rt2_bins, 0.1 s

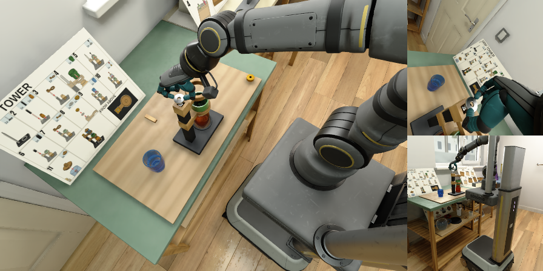R 420 130 1026, 0 0 -100, 87 50 0, 14, tips 14 20 92, 14 55 92, 5 37 56. Base. Camera 137 320 1486, 33 -29 -90, -77 -64 -8

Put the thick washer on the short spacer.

0 128 128 126 128 128 128 225 128 128 128 128 128 128 128 128 128 128 128 128
